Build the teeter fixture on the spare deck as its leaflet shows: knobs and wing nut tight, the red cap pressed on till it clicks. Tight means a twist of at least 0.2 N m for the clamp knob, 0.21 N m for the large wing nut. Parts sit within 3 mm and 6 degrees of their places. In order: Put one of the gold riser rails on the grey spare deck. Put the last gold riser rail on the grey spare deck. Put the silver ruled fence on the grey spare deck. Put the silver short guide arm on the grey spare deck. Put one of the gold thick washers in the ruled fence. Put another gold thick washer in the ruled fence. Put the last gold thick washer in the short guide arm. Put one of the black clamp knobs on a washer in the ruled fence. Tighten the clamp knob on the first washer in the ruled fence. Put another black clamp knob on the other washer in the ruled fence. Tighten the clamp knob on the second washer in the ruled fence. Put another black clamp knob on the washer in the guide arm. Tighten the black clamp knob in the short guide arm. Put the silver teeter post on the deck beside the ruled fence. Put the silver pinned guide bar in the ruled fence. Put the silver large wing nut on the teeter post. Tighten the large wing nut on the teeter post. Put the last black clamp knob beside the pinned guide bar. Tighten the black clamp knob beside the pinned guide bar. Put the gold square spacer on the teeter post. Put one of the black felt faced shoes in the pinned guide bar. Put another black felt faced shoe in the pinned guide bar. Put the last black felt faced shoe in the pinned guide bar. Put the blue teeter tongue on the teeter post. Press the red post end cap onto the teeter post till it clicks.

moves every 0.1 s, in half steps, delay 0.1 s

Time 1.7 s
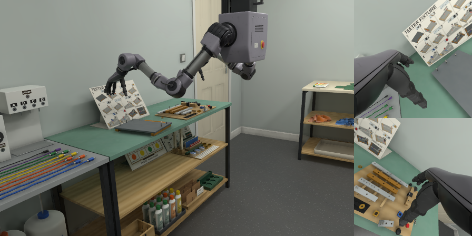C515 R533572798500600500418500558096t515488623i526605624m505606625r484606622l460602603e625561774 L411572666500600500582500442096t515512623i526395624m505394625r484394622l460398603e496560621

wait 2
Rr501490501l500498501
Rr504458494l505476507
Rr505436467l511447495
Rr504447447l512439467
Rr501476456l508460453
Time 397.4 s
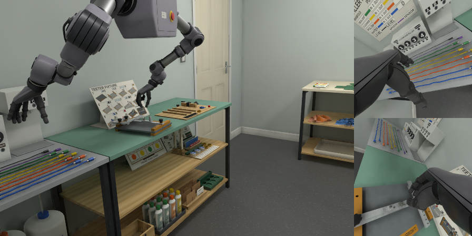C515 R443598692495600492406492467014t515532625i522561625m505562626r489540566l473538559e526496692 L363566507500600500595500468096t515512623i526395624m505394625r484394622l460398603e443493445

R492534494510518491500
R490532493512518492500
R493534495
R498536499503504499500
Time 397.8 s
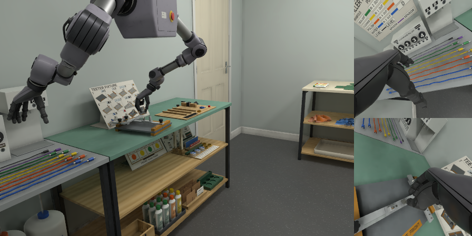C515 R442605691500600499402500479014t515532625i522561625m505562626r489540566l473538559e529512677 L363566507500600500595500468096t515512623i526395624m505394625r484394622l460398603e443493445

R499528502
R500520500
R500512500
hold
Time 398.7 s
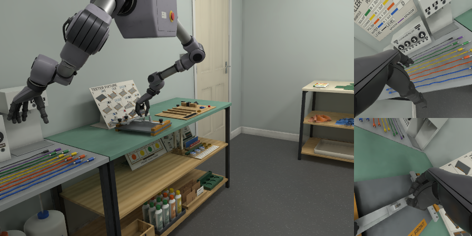C515 R442612692500600500402500479014t515532625i522561625m505562626r489540566l473538559e526519671 L363566508500600500595500468096t515512623i526395624m505394625r484394622l460398603e442493445

R500518500500512500500
R500512500501532498500
R496506498501554498500
R496502498502570501500
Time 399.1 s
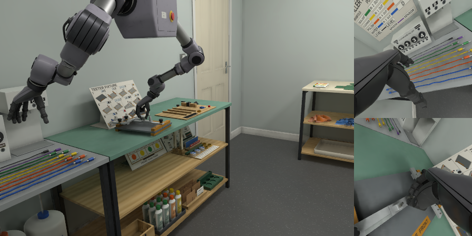C515 R441616692500600500400500491014t515532625i522561625m505562626r489540566l473538559e526523666 L363566508500600500595500468096t515512623i526395624m505394625r484394622l460398603e443493445

R496500498502578501500
R496500498502584501500
R496500500502588501500t501501499 L500500500
R497500501502588501500m500498499
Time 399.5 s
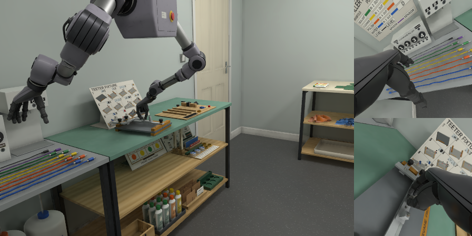C515 R441616692501600499411501545015t514532625i522561625m505563626r489540566l473538559e526529649 L363566508500600500595500468096t515512623i526395624m505394625r484394622l460398603e443493445

R497500503502594501500
R496500505503598499500
R497500503503600499500t501501500
R498500504503600499500m500498499
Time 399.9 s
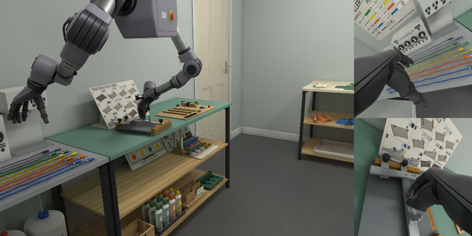C515 R440616692500600499459501591015t515532624i522561625m505562626r489540566l473538559e517537636 L363566507500600500595500468096t515512623i526395624m505394625r484394622l460398603e443493445

R500500504501600498500m500497499
R500500504501592498500
R501500503501574498500t501502500
R502496501501542498500
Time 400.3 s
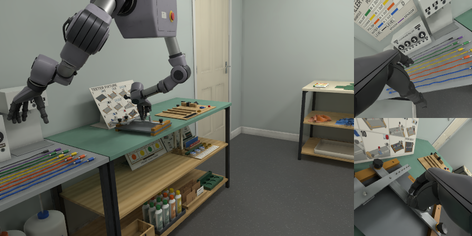C515 R440616693499600500529500596015t515532624i522561625m505562625r489540566l473538559e501543631 L363566508500600500595500468096t515512623i526395624m505394625r484394622l460398603e443493445

R500490500501494498500
R499486497499456497500t501502499
R502482496498440499500
R501480498500432500500t500499500
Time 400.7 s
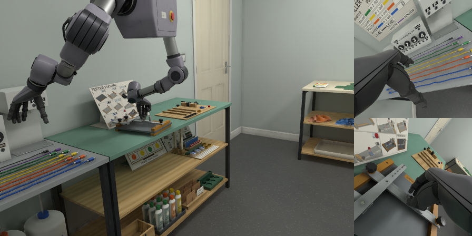C515 R440614693501600500531500595012t516533624i522561625m505560625r489540566l473538559e501543631 L363566507500600500595500468096t515512623i526395624m505394625r484394622l460398603e442493445

R501486498500412500500m500501501
R502492496499394502500
R503496497499388502500t499499500
R503498497499390502500m500501500
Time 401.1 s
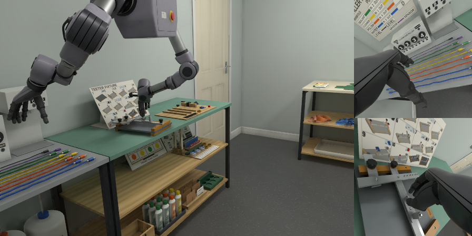C515 R440612692501600500468501595013t516533624i522561625m505560625r489540566l473538559e517537635 L363566507500600500595500468096t515512623i526395624m505394625r484394622l460398603e442493445

R503498497498400504500
R503498497498406504500
R504498500499410502500
R504498502499412502500
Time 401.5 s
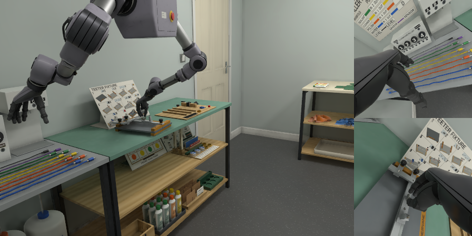C515 R441612692501600500411500546014t515532624i522561625m505561625r489540566l473538559e528528650 L363566507500600500595500468096t515512623i526395624m505394625r484394622l460398603e442493445

R504498502498412499500
R502498501498412499500
R502498501497412501500
R504498502498404499500
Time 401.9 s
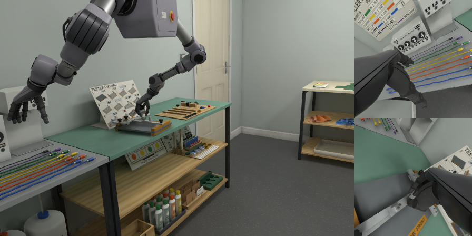C515 R442612692501600501401501483014t515532624i522561625m505561625r489540566l473538559e527519669 L363566508500600500595500468096t515512623i526395624m505394625r484394622l460398603e442493445

R503496503496394498500
R500496504496390498500
R500498504496386498500
R499498502496400498500
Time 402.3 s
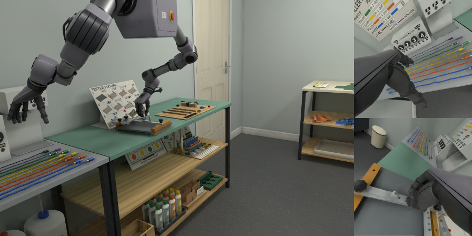C515 R442611692500600502440501420014t515532624i522561625m505561625r489540566l473538559e514521679 L363566508500600500595500468096t515512623i526395624m505394625r484394622l460398603e442493445

R499498502496424498500
R501498503499454497500
R499500502499480497500
R502500501
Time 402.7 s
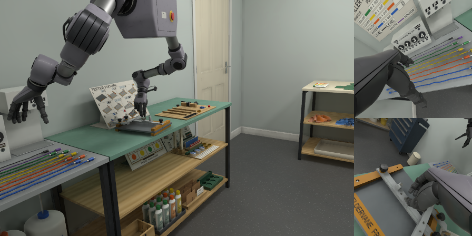C515 R442611693499600500494500400014t515532624i522561625m505561625r489540566l473538559e501529677 L363566507500600500595500468096t515512623i526395624m505394625r484394622l460398603e443493445

hold
hold
R500506500
R500516500
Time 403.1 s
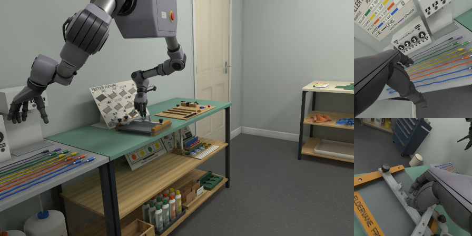C515 R443611693500600500496500400014t515532624i522561625m505561625r489540566l473538559e500529677 L363566507500600500595500468096t515512623i526395624m505394625r484394622l460398603e442493445

R498522499500502500500
R498522499502506501500
R500514500503524499500
R501506498500546500500
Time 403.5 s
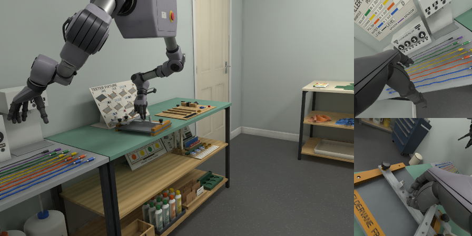C515 R442615693500600500494500400014t515532624i522561625m505561625r489540566l473538559e497531675 L363566507500600500595500468096t515512623i526395624m505394625r484394622l460398603e442493445

R501502498500570500500
R501500498500592500500
R500500496499604502500
R497500497501606503500
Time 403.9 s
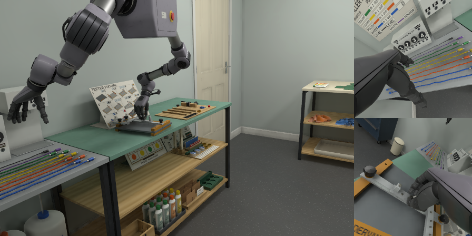C515 R442616692501600500447501415015t514532624i522561625m505562626r489540566l473538559e509526677 L363566508500600500595500468096t515512623i526395624m505394625r484394622l460398603e442493445

R497500497502602501500t501501500
R497500497501598503500m500498499
R496500498501592503500
R496500498501586503500
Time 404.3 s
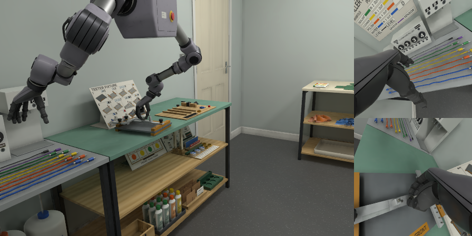C515 R442616692501600500403501474015t515531624i522561625m505563626r489540566l473538559e523522670 L363566508500600500595500468096t515512623i526395624m505394625r484394622l460398603e442493445

R496498498501584503500t501501500
R496498498502582501500t501502500m500497499
R496500498502582501500
R496502500504584502500
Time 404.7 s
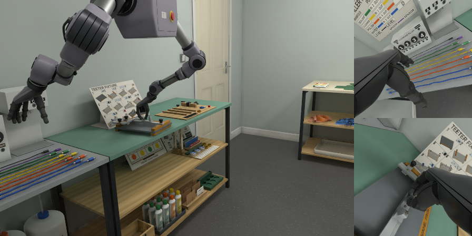C515 R441616692501600499407501536015t515532624i522561625m505563626r489540566l473538559e526528652 L363566508500600500595500468096t515512623i526395624m505394625r484394622l460398603e442493445

R495502502503594499500
R497500503503602499500
R497500503503606499500
R498500504503606499500
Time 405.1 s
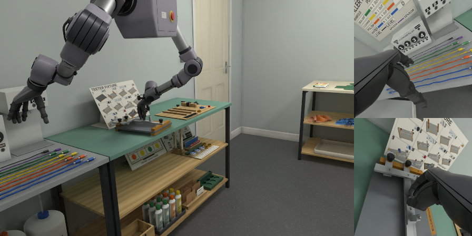C515 R440616692500600499451501587014t515532625i522561625m505562625r489540566l473538559e519536637 L363566507500600500595500468096t515512623i526395624m505394625r484394622l460398603e443493445

R498500505503608499500
R500500504501600498500
R499500502501582498500
R499498502501554498500
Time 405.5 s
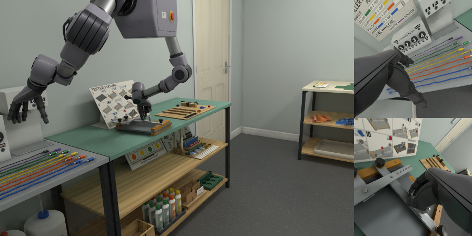C515 R440616693499600499525501597014t515532625i522561625m505561625r489540566l473538559e503543632 L363566507500600500595500468096t515512623i526395624m505394625r484394622l460398603e443493445

R500492500501506498500m500498500
R499484497501462498500
R502480496501442498500
R501480498500432500500t500499500
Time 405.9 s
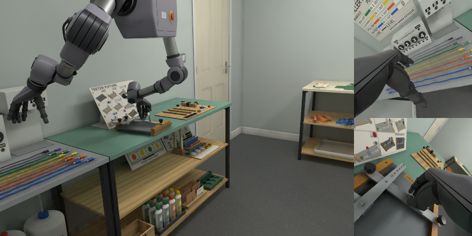C515 R440615693500600500534500594013t515533624i522561625m505560625r489540566l473538559e500543631 L363566507500600500595500468096t515512623i526395624m505394625r484394622l460398603e442493445

R501484498500414500500m500501500
R502492496500398500500m500502500
R502496495499388502500
R503498497499388502500
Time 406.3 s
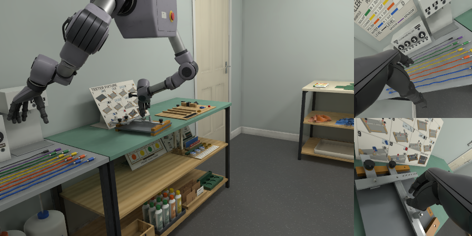C515 R440612692501600500473500596013t515532624i522561625m505560625r489540566l473538559e516537634 L363566507500600500595500468096t515512623i526395624m505394625r484394622l460398603e442493445

R505498498499394502500
R503498499499404502500
R503498499499410502500
R504498502499412502500
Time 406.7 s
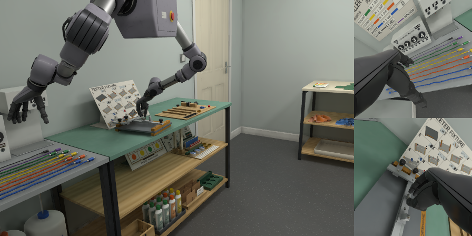C515 R441612692501600501413501549014t515532624i522561625m505561625r489540566l473538559e528528649 L363566507500600500595500468096t515512623i526395624m505394625r484394622l460398603e442493445

R504498502497412501500
R502498501498412499500
R502498501498414499500
R504498502496406498500
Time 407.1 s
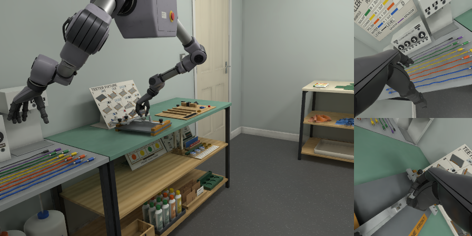C515 R442612692500600502401501487014t515532624i522561625m505561625r489540566l473538559e527520668 L363566508500600500595500468096t515512623i526395624m505394625r484394622l460398603e442493445

R503496503496398498500
R501496503496388500500
R501498503496384500500
R498498504496394498500
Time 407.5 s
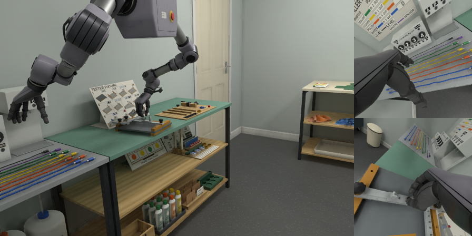C515 R443612692500600502436501423014t515532624i522561625m505561625r489540566l473538559e515520679 L363566508500600500595500468096t515512623i526395624m505394625r484394622l460398603e442493445

R498498504499420497500
R499498502499446497500
R502498501499474497500
hold
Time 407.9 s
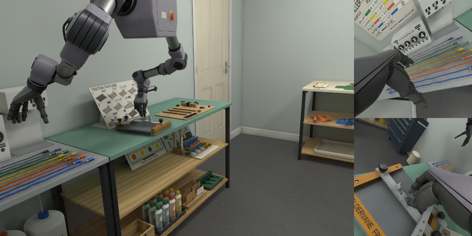C515 R442611693499600500493500400014t515532624i522561625m505561625r489540566l473538559e501529677 L363566507500600500595500468096t515512623i526395624m505394625r484394622l460398603e443493445

R500500500
hold
R500506500
R500514500
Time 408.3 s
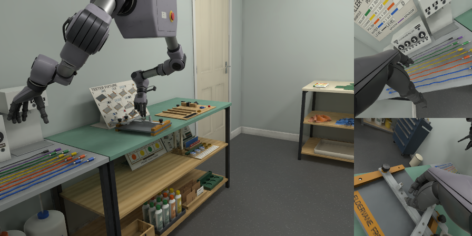C515 R442611693500600500496500400014t515532624i522561625m505561625r489540566l473538559e499529677 L363566507500600500595500468096t515512623i526395624m505394625r484394622l460398603e442493445

R500520500500502500500
R500522500500506500500
R500516500500520500500
R499508497500542500500
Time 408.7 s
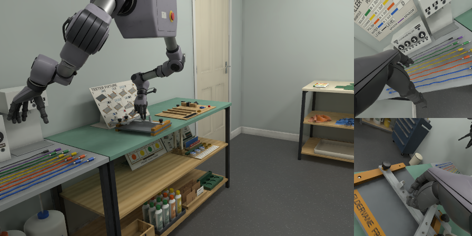C515 R443615693500600500494500400014t515532624i522561625m505561625r489540566l473538559e497531675 L363566507500600500595500468096t515512623i526395624m505394625r484394622l460398603e442493445

R502502496500566500500
R501500498502586501500
R499500497500600500500
R498500495499608502500
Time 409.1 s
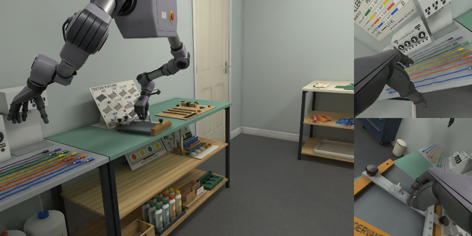C515 R442616693500600501451501413015t515532624i522561625m505562625r489540566l473538559e508526677 L363566508500600500595500468096t515512623i526395624m505394625r484394622l460398603e442493445

R497500497501604503500t500501500
R497500497502600501500
R496500498501594503500m500498500
R496500498501588503500
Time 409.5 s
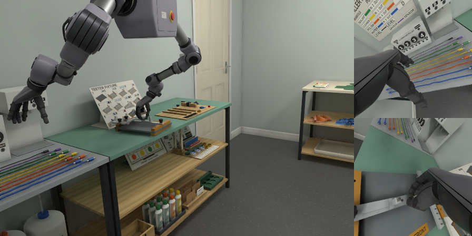C515 R442617692502600500404502471015t515532625i522561625m505563625r489540566l473538559e523522670 L363566508500600500595500468096t515512623i526395624m505394625r484394622l460398603e442493445

R496500498501584503500
R496498500502582501500m500497499
R496500500502580501500
R496500500504582502500
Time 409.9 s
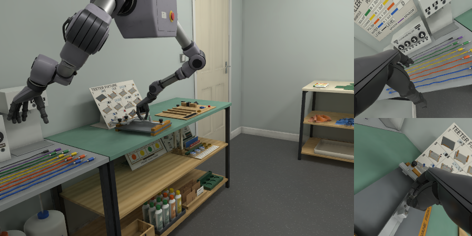C515 R441616692501600499406501534015t515532625i522561625m505562626r489540566l473538559e526528653 L363566507500600500595500468096t515512623i526395624m505394625r484394622l460398603e442493445

R496500500503592499500
R497500501503600499500
R497500503503604499500t501501499m500497499
R498500504503606499500
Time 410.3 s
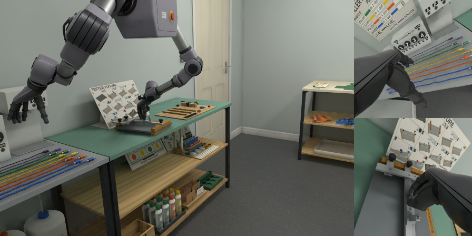C515 R440616692500600499447501585015t515532625i522561625m505562626r489540566l473538559e520535638 L363566508500600500595500468096t515512623i526395624m505394625r484394622l460398603e443493445

R498500505503608499500
R498500504503606499500t500502500
R499500502501588498500m500497499
R499498502501562498500
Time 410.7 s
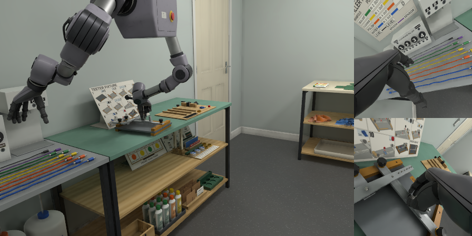C515 R440617693499600500522501598014t515532624i522561625m505561626r489540566l473538559e503542631 L363566507500600500595500468096t515512623i526395624m505394625r484394622l460398603e443493445

R500492500501512498500
R501486498501468498500t501501500
R503482497501446498500m500498499
R501480498500438500500
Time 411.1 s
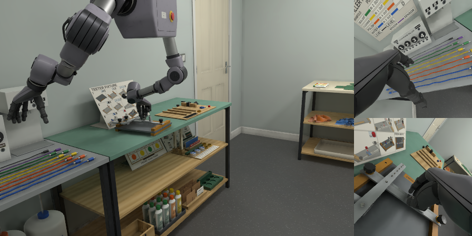C515 R440615693500600500535500594013t515533624i522561625m505560625r489540566l473538559e500543632 L363566507500600500595500468096t515512623i526395624m505394625r484394622l460398603e442493445

R499484497500418500500t500499500m500501500
R502490496500398500500m500502501
R504494495499388502500
R502496496499386502500
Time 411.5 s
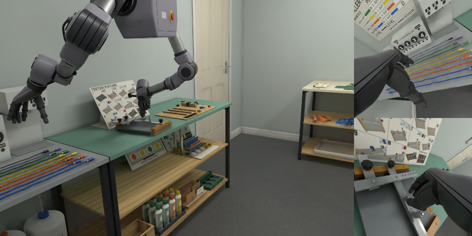C515 R440612693501600500476500597013t515533624i522561625m505560625r489540566l473538559e515538634 L363566507500600500595500468096t515512623i526395624m505394625r484394622l460398603e442493445

R503498499499392502500m500501500
R503498499499402502500
R504498500499410502500
R503498499499412502500
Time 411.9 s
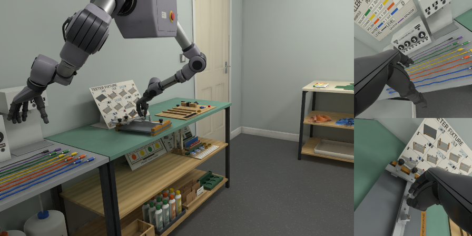C515 R441612692501600500415501552014t515532624i522561625m505561625r489540566l473538559e527529648 L363566508500600500595500468096t515512623i526395624m505394625r484394622l460398603e442493445

R504498502497412501500
R504498502498410499500
R502498501498410499500
R502498501497408501500
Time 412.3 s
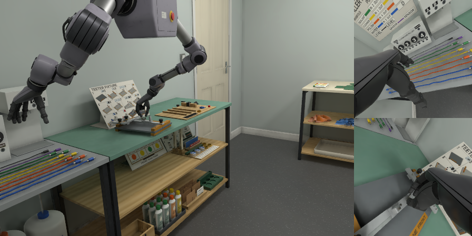C515 R442612692501600501401501490014t515532624i522561625m505561625r489540566l473538559e528520667 L363566508500600500595500468096t515512623i526395624m505394625r484394622l460398603e442493445

R501498503497398501500
R501496503496390498500
R501496503496386498500
R500498504496390498500
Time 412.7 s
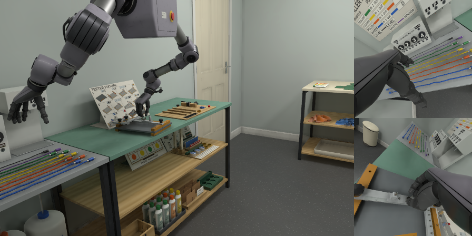C515 R442612692500600502433501425014t515532624i522561625m505561625r489540566l473538559e516520679 L363566508500600500595500468096t515512623i526395624m505394625r484394622l460398603e442493445

R500498504499412497500
R499498502499440497500
R502498501499470497500
R500500500
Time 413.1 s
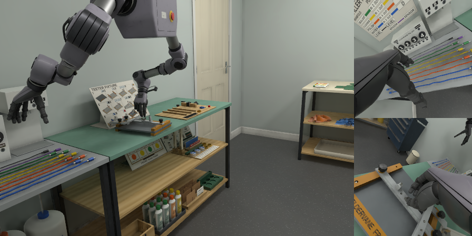C515 R442612693499600500492500400014t515532624i522561625m505561625r489540566l473538559e501529677 L363566507500600500595500468096t515512623i526395624m505394625r484394622l460398603e443493445

hold
hold
R500510500
R500520500
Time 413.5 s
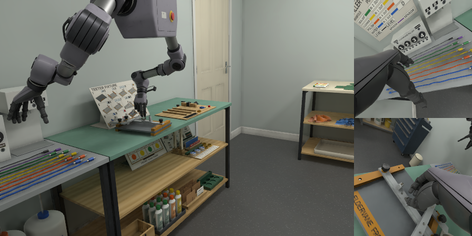C515 R443612693500600500496500400014t515532624i522561625m505561625r489540566l473538559e500529676 L363566507500600500595500468096t515512623i526395624m505394625r484394622l460398603e442493445

R500522500500504500500
R500518500500510500500
R501512498500532500500
R499506497500556500500
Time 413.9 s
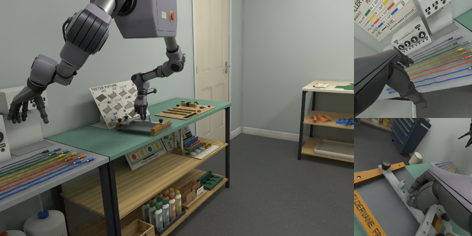C515 R443616693500600500492500400014t515532624i522561625m505561625r489540566l473538559e497531675 L363566508500600500595500468096t515512623i526395624m505394625r484394622l460398603e442493445

R501500498500580500500
R499500497500598500500
R499500497500604500500
R497500497501608503500
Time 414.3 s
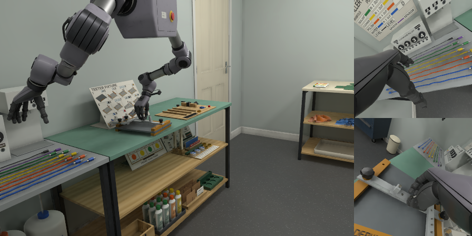C515 R442617692501600500442501419015t515532624i522561625m505562626r489540566l473538559e510525676 L363566508500600500595500468096t515512623i526395624m505394625r484394622l460398603e442493445

R497500497501600503500
R497500497501596503500m500498500
R496498498501590503500m500498499
R496498498501586503500
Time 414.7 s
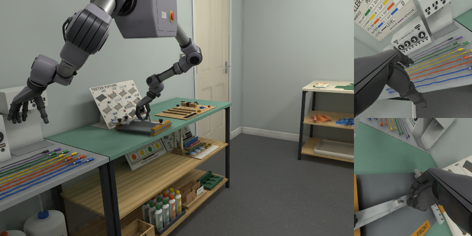C515 R442617692501600500402501481015t515532624i522561625m505563626r489540566l473538559e524523668 L363566508500600500595500468096t515512623i526395624m505394625r484394622l460398603e442493445

R496498500502584501500m500497499
R496500500504582502500t501501500
R496500500504582502500
R496500498502586501500m500497499
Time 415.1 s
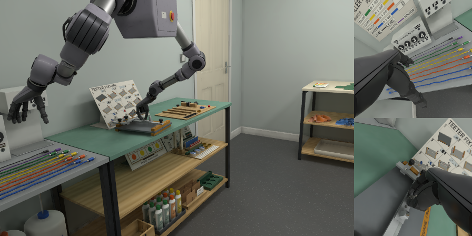C515 R441617692501600499409501542015t515532624i522561625m505562626r489540566l473538559e526529650 L363566507500600500595500468096t515512623i526395624m505394625r484394622l460398603e442493445

R497500501503596499500t500502500
R497500503503604499500
R496500505503606499500
R498500505503610499500
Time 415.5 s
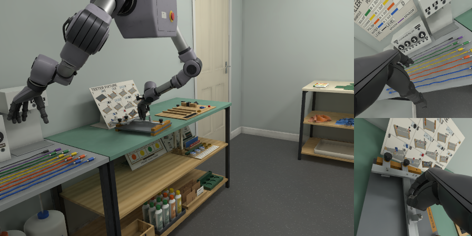C515 R440617692500600499456501590014t515532625i522561625m505562626r489540566l473538559e518536636 L363566507500600500595500468096t515512623i526395624m505394625r484394622l460398603e443493445

R500500504503608499500m500497499
R500498504501596498500
R499498502501574498500t501501499m500497499
R500496500501536498500
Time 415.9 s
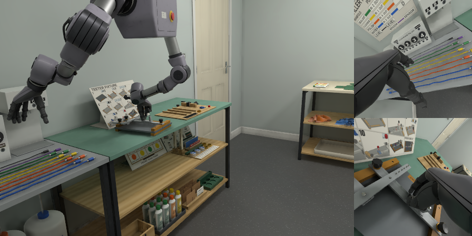C515 R440617693499600499530501595014t514532625i522561625m505561625r489540566l473538559e501543632 L363566507500600500595500468096t515512623i526395624m505394625r484394622l460398603e443493445

R499490497501486498500
R501482498501452498500
R501478498500440500500t501501500m500498499
R501482498500428500500t500500501m500500499
